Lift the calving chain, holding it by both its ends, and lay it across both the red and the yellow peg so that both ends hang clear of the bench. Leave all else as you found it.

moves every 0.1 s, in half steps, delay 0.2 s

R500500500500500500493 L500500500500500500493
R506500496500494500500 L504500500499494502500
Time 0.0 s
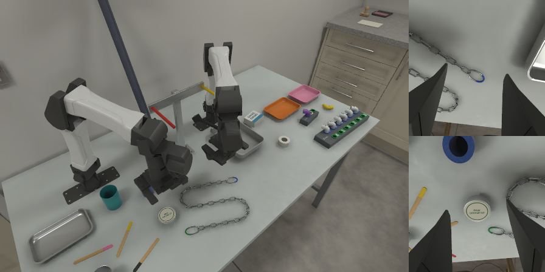C543 R458660364499600502576499565075 L508660399498600501578501562075

R515502488499486497488 L510498502499484502492
R528502481498476495500 L517498500498472506500
R543504469496464492493 L524498498497458508493
R555504461495456490500 L527500497497448509500
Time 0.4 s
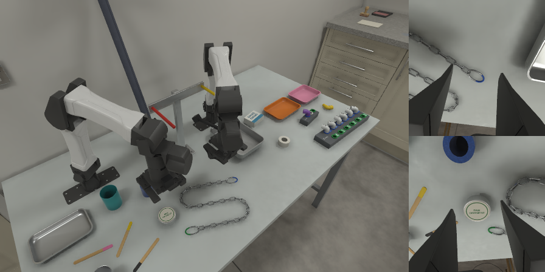C543 R458660364499600502575499566061 L508660399498600501578501563061

R561506456494448487500 L525502494497444509500
R564508453494444487500 L519502488496442511500
R567510452494442487500 L516504480496440511500
R567512450494440487500 L515506476496438511500
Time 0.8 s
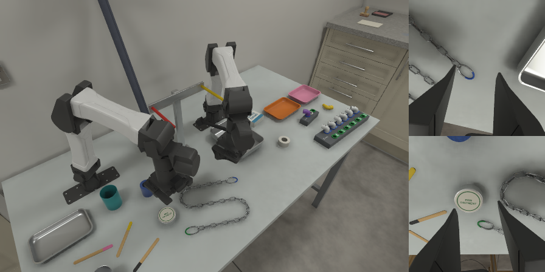C543 R464660360502600501564498577054 L513661399496600501563502577054

R567516450494440487500 L514512473498438512500
R565520449494440487500 L514520473500436513500
R565522449495440485500 L512526473501436513500
R564524447497438486500 L513532471503436514500
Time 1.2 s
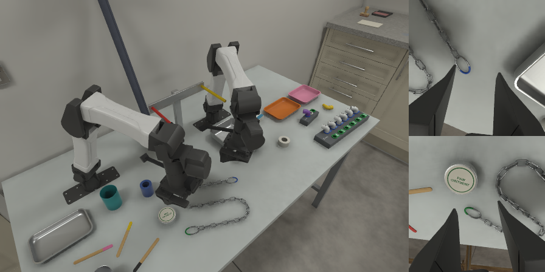C543 R472661354507600499544498590054 L516662397493600499542504591054

R562526446496438488500 L515538469505436515500
R559530445496440488500 L516544468507438515500
R555536448497440490500 L516552468507438515500
R548542451496442492500 L515554469507442515500
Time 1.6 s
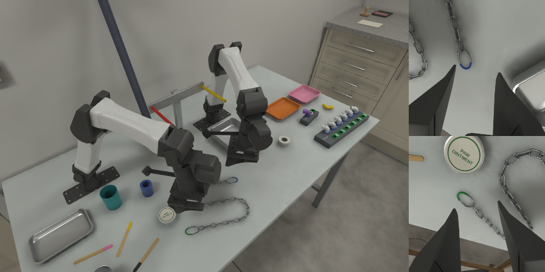C543 R479664348511599499520498598054 L519664394489599496517506598054

R540546455498446495500 L512552473507446515500
R534548459500452496500 L512548474506452513500
R526546463500458496500 L511544476506458513500
R524536468500468496500 L507538481505466510500
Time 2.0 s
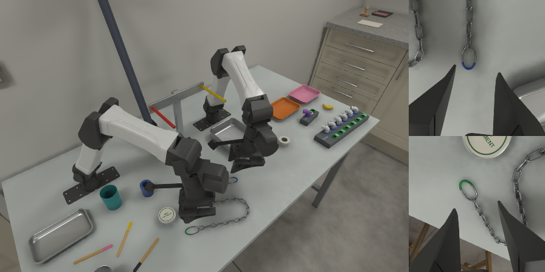C543 R484669343513599501497500600054 L521669390486599496493503600054

hold
R517516483
R517512489501490496500
R514510490
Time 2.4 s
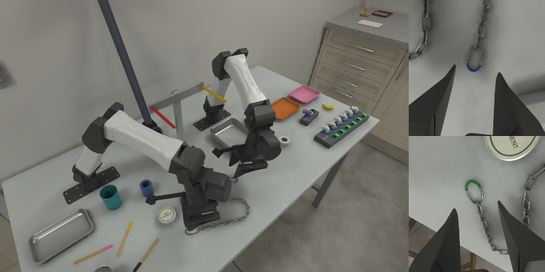C543 R485673340512599502484500599054 L522672388484599495480502598054

hold
R511520493 L497526501504494508500
R508536496504494500500 L496540500505494508500
R505552498504492500500 L494554500505494510500
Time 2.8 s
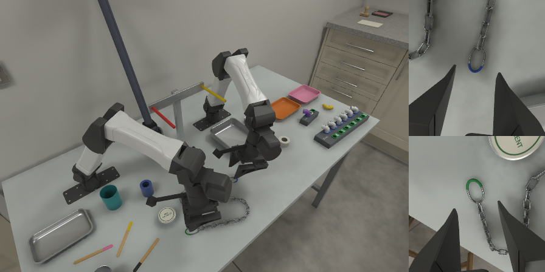C543 R486673339513599502482500598054 L523672387484599494478502598054

R500566500 L494566500507494511500
R495576502508492503500 L496568499
R496574500 L496562499
R503564499 L499552497
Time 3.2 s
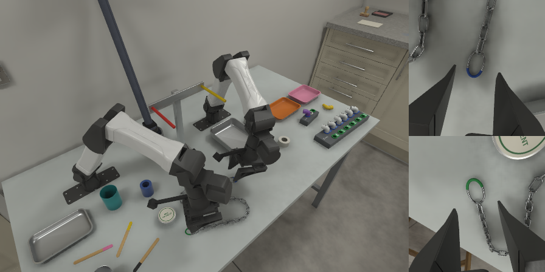C543 R486676339513599502480500598054 L522677387482598496478500597054

R506554496 L499542497
R506548496 L499538497
R503546497 L499536497
R500546496 L498536499
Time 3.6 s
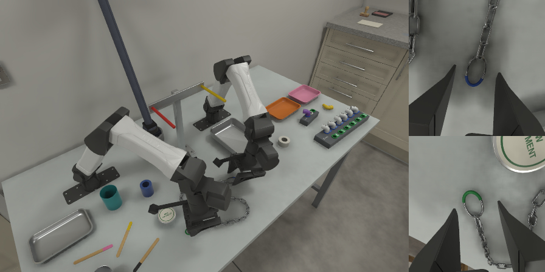C543 R486682340513599504478499598054 L522682387481598497477499597054

R497546497 L497536501
R496542499503498503500
L497532503
hold
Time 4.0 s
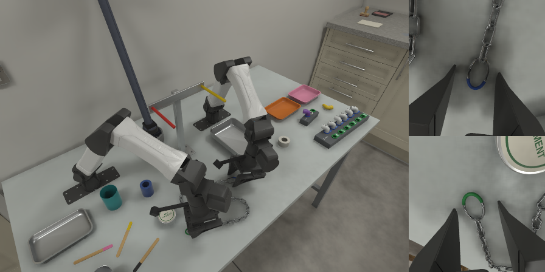C543 R487684339514599504478499598054 L522684387481598496477500597054

hold
R496540499507498505500 L497532503501498503500
R496540499511498504500 L497530503497498501500
R496540499513498505463 L497530503497498501463
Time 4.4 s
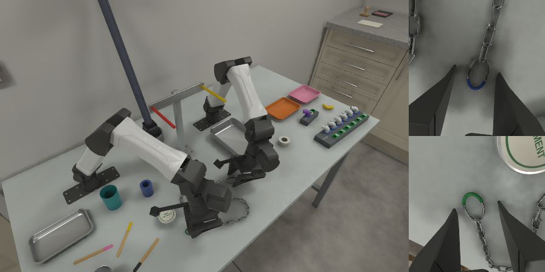C543 R487684339514599504478499598054 L522684387480598495477500597054

hold
hold
R498538489
hold
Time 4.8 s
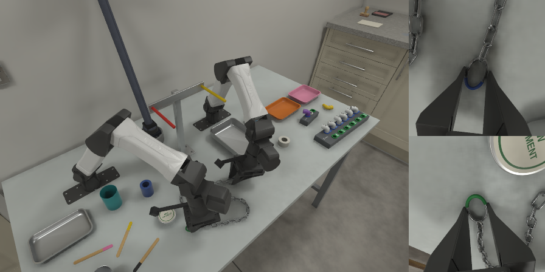C543 R487685341513599508478495597026 L521684386479597493476502597027

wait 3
R495518490499498502500 L499508508501498496500
R493494489496496499500 L503484510500496496500
R491458490494496493500 L507448511498492493500
R484422492489496490500 L513410516498488489500
R474384490484494486500 L526372527495484483500
R462352488479494482500 L539346538492480480500
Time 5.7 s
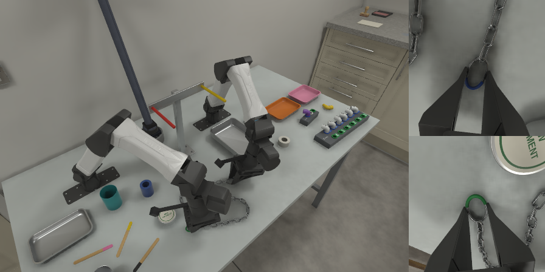C543 R487684341513599508478495597026 L522684387479598492476502597027

R443340486475494480500 L556340550492476476500
R422352486476494485500 L573350569493472472500
R403372486477494492500 L583370588500470472500
R393390484480494497500 L587386600504470472500
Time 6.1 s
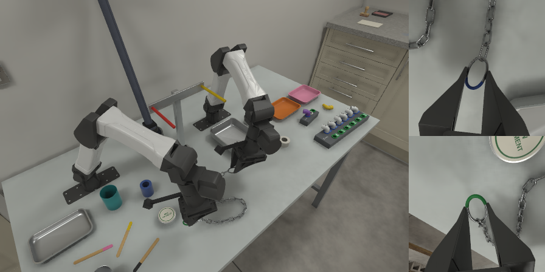C543 R485669340522597502476504597026 L524668390486598488471508595027

R393398484479496499500 L588394603504470472500
R395400485478494496500 L588396603501472468500
R398394488475494493500 L587392604498474465500
R401388491474494490500 L585386604496478460500
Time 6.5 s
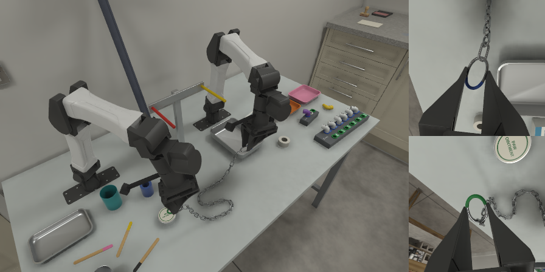C543 R474652338530595493475514596026 L536651400499599485459514590027

R405382491472494490500 L582378601492480457500
R409380492471494487500 L577372597492484452500
R414380492469494486500 L570368594491484450500
R422374491466494481500 L563364589490486447500
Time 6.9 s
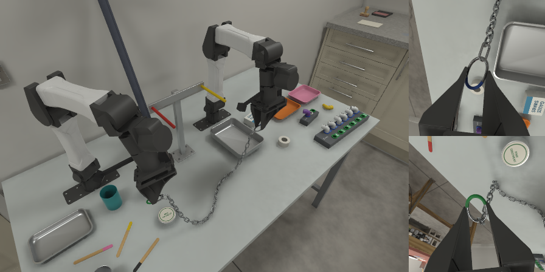C543 R463636337537592484476526593026 L548638413516597483449523583027

R430364487463494478500 L554360584488486446500
R437356485460496475500 L548356579488488445500
R440354484460496475500 L544354572486488444500
R440358482460498475500 L540354566486488444500
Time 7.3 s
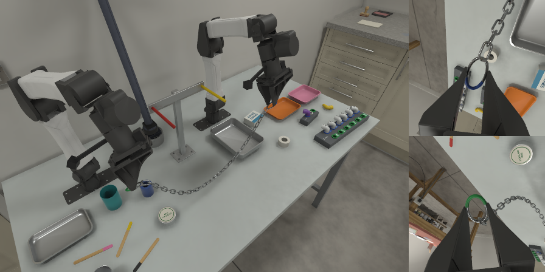C543 R453622337545586475476539589026 L558621424538590479449539576027

R441362481460500477500 L538356565486486444500
R441366481460500477500 L534358564486486444500
R444374484459502479500 L529360560486486444500
R448382485461502479500 L528364553486486446500
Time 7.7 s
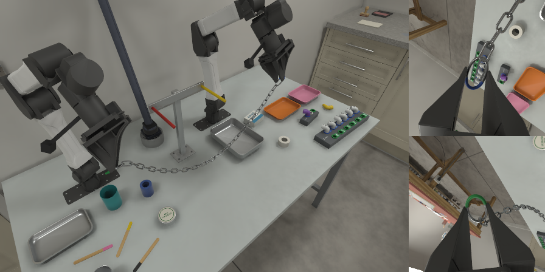C543 R447603335557573462482555581026 L563602432559577475456557570027

R452394487464502482500 L524372545486486450500
R458406487469504486500 L522386538487486455500
R468428488476502491500 L521412529490488464500
hold
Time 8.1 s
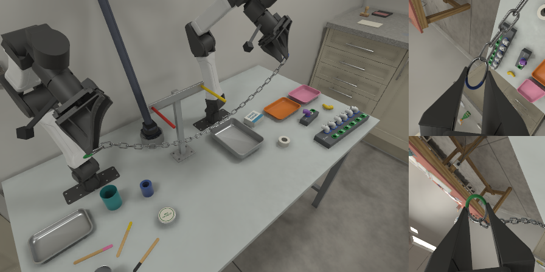C543 R441588334564560452490569572026 L566586438574562474465569564027

hold
hold
R488488498
R488488498494502500500
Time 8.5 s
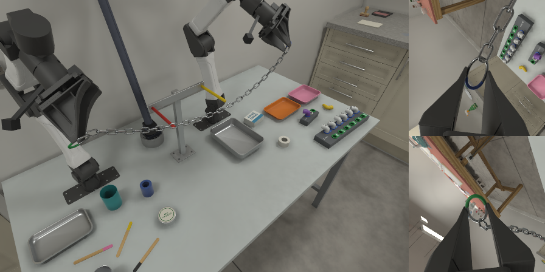C543 R438580333566553447493575566026 L567579440580554473470574561027

R480488508492500497500 L504464525498490482500
R468490524492498497500 L489458543501488481500
R448492549489494496500 L466454569502486477500
R427494576487490495500 L443454596505482474500
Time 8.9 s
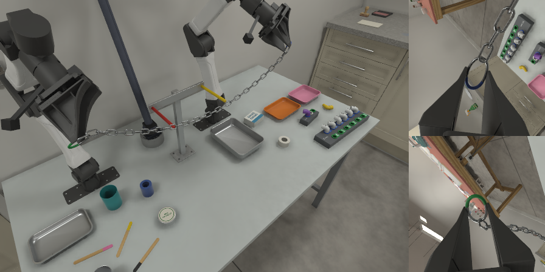C543 R438580333566553447493575566026 L567579440580554473471574561027

R416508595488484498500 L425474617509478476500
R412530600490482503500 L413506626515476482500
R425570583497484514500 L426560609522478498500
R451612557504486525500 L455610577527484514500
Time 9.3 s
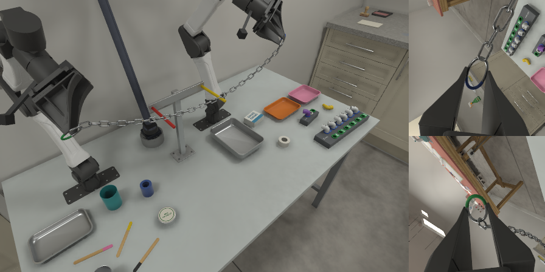C543 R431579341570549448493578563026 L561574448585547476475577559027

R473644528509490533500 L486644544529490526500
R483658505509496539500 L506658524529494530500
R491656490505500538500 L516658510525496530500
R497644490501496532500 L518646504521498525500
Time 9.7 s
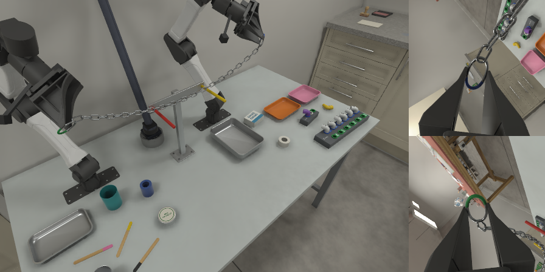C543 R423590353573552455483577562026 L550584460586549485470572562027

R507634492497494525500 L513636500517500519500
R515630495496490518500 L505634493515502518500
R529628502497484514500 L495632483510506519500
R540626508499480508500 L488630470507510522500
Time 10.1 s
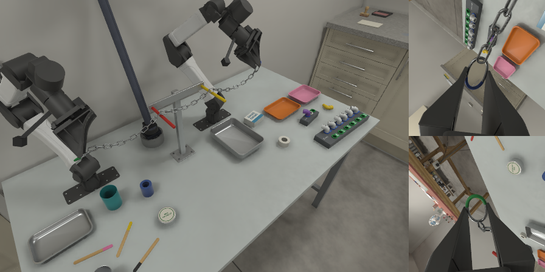C543 R421615353561569461467567567026 L550609461574567492457557570027

R553620517500476504500 L477628459502510524500
R569612527503474499500 L467622452497510525500
R582608539504470495500 L457616442494512528500
R593602547508470490500 L447610436492512529500
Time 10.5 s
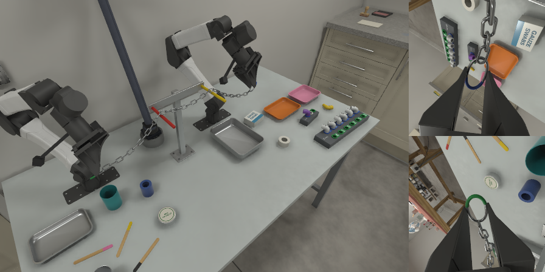C543 R424636356557576469455561566026 L546630458563577492454546576027

R602594554509472486500 L437602428486512531500
R610584561511474483500 L426594417483512534500
R616570568511472481500 L419582413481512535500
R618558573513474477500 L416570410480510537500
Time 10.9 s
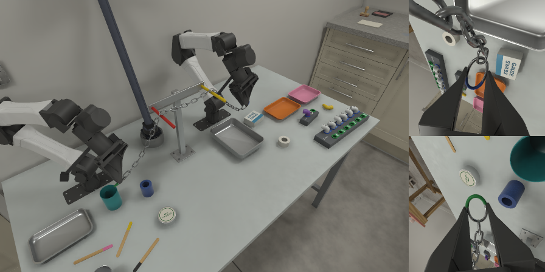C543 R433653363560578483442557559026 L538647450549586486456538581027

R613542569513478475500 L419556413481508535500
R604530564513480475500 L425542419482506532500
R593522555513484477500 L436532432484502526500
R578516548509486480500 L447524442485500522500
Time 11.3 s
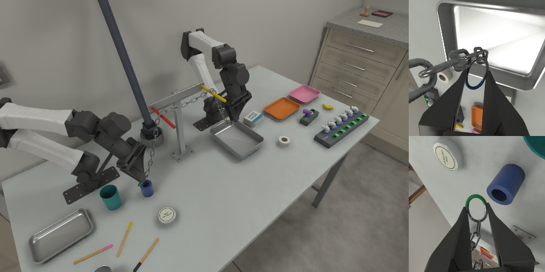C543 R447664373564576495436557552026 L526657440533592477459536584027

R556510538508490484500 L460520458489498517500
R536508528
hold
hold
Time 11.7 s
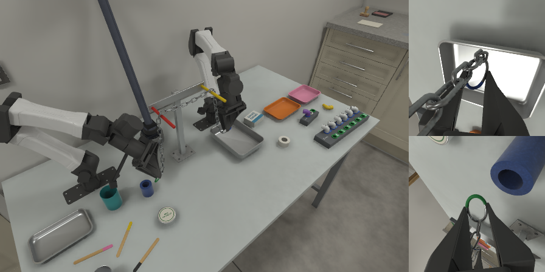C543 R458666379570571503437560549026 L518661431522593470458537583027

hold
R502510507504498500524 L494512500502500505524
L494512500
hold
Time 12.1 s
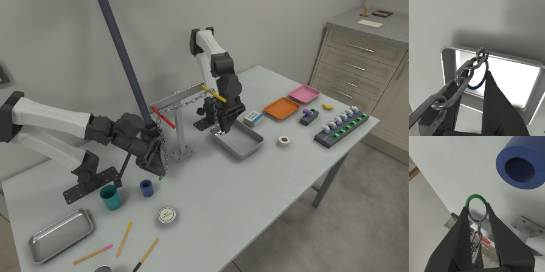C543 R461666381573569504439562549026 L517661429521592468457538582027

L494510500500500504500
R498508506 L496508500
R491500497501500498500 L507502505498502499500
R480486486497500497500 L519494511496504492500
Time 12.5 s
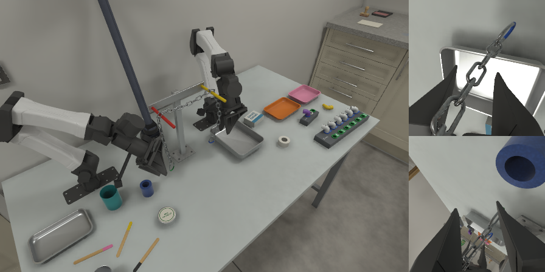C543 R461666381573569505439562549050 L517661429521593469456537582051

R467466467492504493500 L539478523495506483500
R453452449488506491500 L555462531493508474500
R443448434483510494500 L565448537495510468500
R438450430481510499500 L569440538496512464500
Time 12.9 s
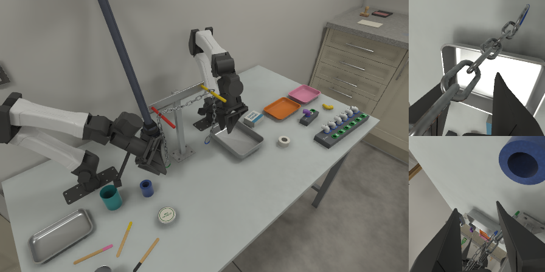C543 R461663380575566504441564549050 L519660430523592468456539581051

R443454441482508502500 L565434537498512465500
R450454452486506503500 L557438531501510468500
R464462470489502502500 L538454525502510477500
R477476487
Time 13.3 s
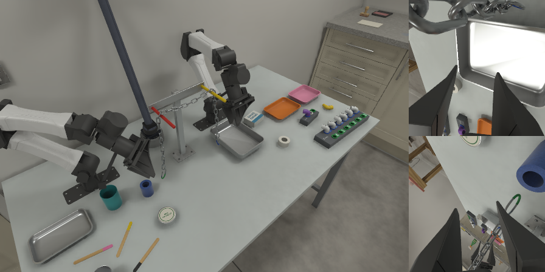C543 R454656370579562494449570549050 L529654435536587465462548579051

L505484510
hold
hold
hold
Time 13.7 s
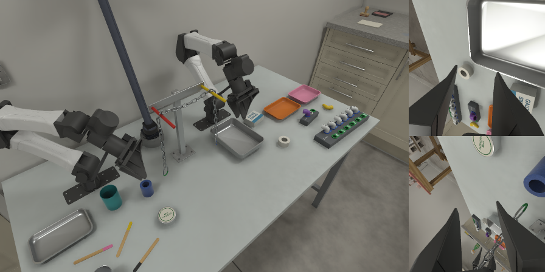C543 R450652366578561489450572548050 L534649438543583465468550580051

hold
hold
hold
hold
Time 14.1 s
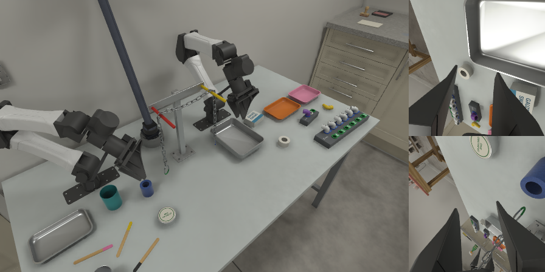C543 R449653366578562489449572547050 L534650438542584465469550581051

hold
hold
hold
hold
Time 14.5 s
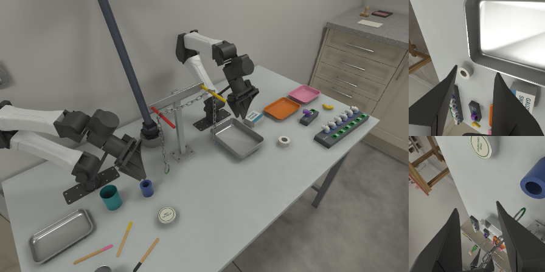C543 R449653366578562489449572547050 L534650438542584465469550581051

hold
hold
hold
hold
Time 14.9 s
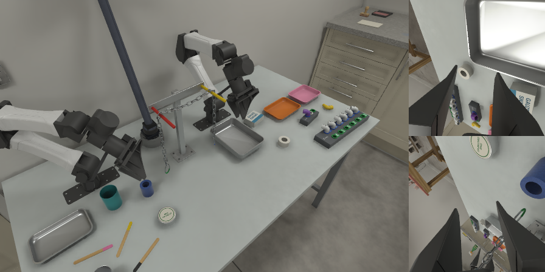C543 R449652366578562489449572547050 L534650438542584465469550581051

hold
hold
hold
hold
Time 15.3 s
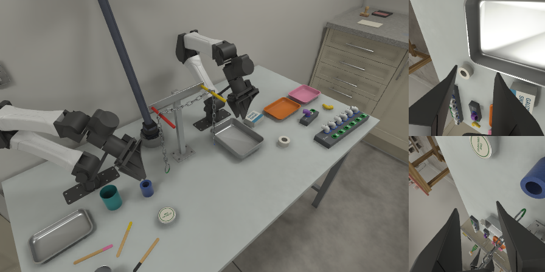C543 R449652366578562489449572547050 L534650438542584465469550581051

hold
hold
hold
hold
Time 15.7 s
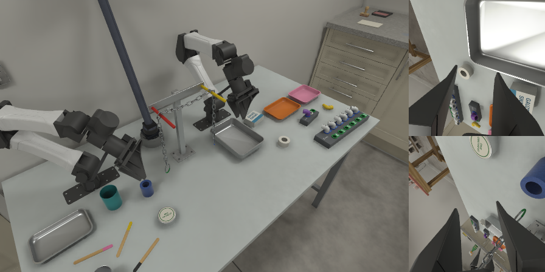C543 R449652366578562489449572547050 L534650438542584465469550581051

hold
hold
hold
hold
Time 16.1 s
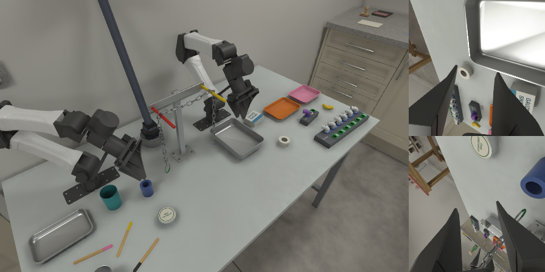C543 R449652366578562489449572547050 L534650438542584465469550581051

hold
hold
hold
hold
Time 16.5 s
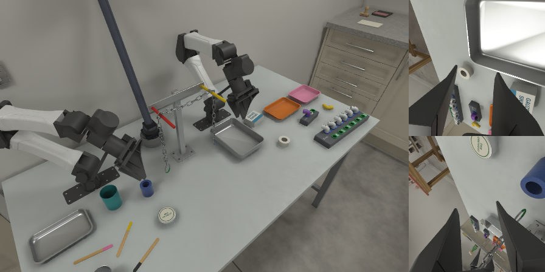C543 R449652366578562489449572547050 L534650438542584465469550581051

done
